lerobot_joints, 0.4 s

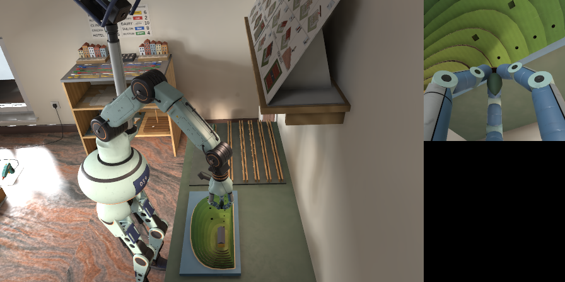R joints 16 40 88 2 49 -62, 540 -155 961, -1 1 -100, 71 70 0, 9, tips 0 -12 146, 11 6 146, -11 6 146. Torso joints 320. Base. Camera 821 -1022 1909, -27 77 -57, 95 29 -6
{"j1.pos": 16.1, "j2.pos": 39.7, "j3.pos": 87.8, "j4.pos": 1.9, "j5.pos": 49.1, "j6.pos": -62.0, "grip.pos": 6, "thumb_x.pos": 0.0, "thumb_y.pos": -12.3, "thumb_z.pos": 145.8, "index_x.pos": 10.8, "index_y.pos": 5.8, "index_z.pos": 146.3, "middle_x.pos": -10.9, "middle_y.pos": 6.3, "middle_z.pos": 145.9, "t1.pos": 319.6, "forward.pos": 0.0, "left.pos": 0.0, "turn_left.pos": 0.0}

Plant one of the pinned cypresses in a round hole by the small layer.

{"j1.pos": 20.4, "j2.pos": 45.4, "j3.pos": 78.9, "j4.pos": 1.8, "j5.pos": 51.9, "j6.pos": -66.1, "grip.pos": 0, "thumb_x.pos": 0.0, "thumb_y.pos": -5.6, "thumb_z.pos": 142.8, "index_x.pos": 0.0, "index_y.pos": -0.2, "index_z.pos": 140.3, "middle_x.pos": -1.1, "middle_y.pos": 1.4, "middle_z.pos": 141.1, "t1.pos": 319.6, "forward.pos": 0.0, "left.pos": 0.0, "turn_left.pos": 0.0}
